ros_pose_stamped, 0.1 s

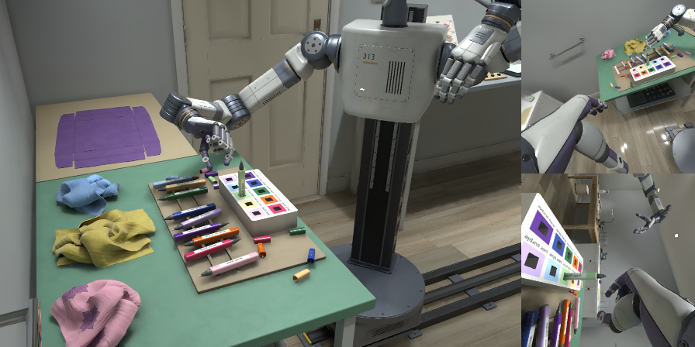R 600 -297 956, 70 44 -56, -32 90 31, 16, tips 15 25 125, 15 69 126, 7 43 74, -10 40 66, -21 39 60. L 412 212 1162, -19 -9 -98, -87 47 12, 96, tips 15 12 123, 21 -106 124, 4 -106 125, -13 -107 122, -28 -104 102. Base. Camera 1511 245 1456, -81 -38 -45, -42 91 0
right_pose: {position: {x: 0.5998, y: -0.2972, z: 0.9560}, orientation: {x: -0.081, y: 0.880, z: 0.214, w: 0.417}}
right_gripper: {position: 0.0162}
right_thumb: {thumb_x: 0.0149, thumb_y: 0.0249, thumb_z: 0.1245}
right_index: {index_x: 0.0148, index_y: 0.0691, index_z: 0.1259}
right_middle: {middle_x: 0.0067, middle_y: 0.0431, middle_z: 0.0740}
right_ring: {ring_x: -0.0100, ring_y: 0.0401, ring_z: 0.0664}
right_little: {little_x: -0.0212, little_y: 0.0389, little_z: 0.0599}
left_pose: {position: {x: 0.4116, y: 0.2120, z: 1.1625}, orientation: {x: 0.515, y: -0.851, z: -0.010, w: 0.105}}
left_gripper: {position: 0.0960}
left_thumb: {thumb_x: 0.0150, thumb_y: 0.0120, thumb_z: 0.1231}
left_index: {index_x: 0.0211, index_y: -0.1056, index_z: 0.1242}
left_middle: {middle_x: 0.0040, middle_y: -0.1062, middle_z: 0.1253}
left_ring: {ring_x: -0.0125, ring_y: -0.1069, ring_z: 0.1215}
left_little: {little_x: -0.0281, little_y: -0.1044, little_z: 0.1022}
base: {forward: 0.0000, left: 0.0000, turn_left: 0.000}

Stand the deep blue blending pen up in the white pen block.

right_pose: {position: {x: 0.6085, y: -0.3070, z: 0.9433}, orientation: {x: -0.029, y: 0.912, z: 0.196, w: 0.359}}
right_gripper: {position: 0.0163}
right_thumb: {thumb_x: 0.0150, thumb_y: 0.0249, thumb_z: 0.1246}
right_index: {index_x: 0.0147, index_y: 0.0689, index_z: 0.1259}
right_little: {little_x: -0.0208, little_y: 0.0388, little_z: 0.0599}
left_pose: {position: {x: 0.4117, y: 0.2120, z: 1.1624}, orientation: {x: 0.515, y: -0.851, z: -0.010, w: 0.105}}
base: {forward: 0.0000, left: 0.0001, turn_left: 0.000}
